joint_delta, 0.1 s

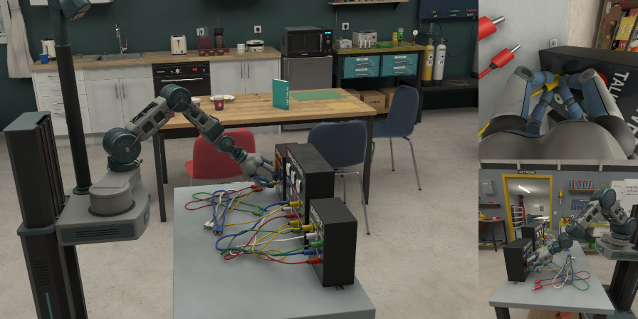R joints -79 53 50 96 20 -11 67, 673 319 77, 76 0 -65, 45 -71 53, 19, tips 0 -24 157, 14 0 154, 0 14 153, -27 0 158. Torso joints 588. Base. Camera 349 -1524 862, 9 93 -35, 99 -11 -3

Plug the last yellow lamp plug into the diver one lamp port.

R496504484512500504498514t500497501i511500503m500511504r499500499 B500500500
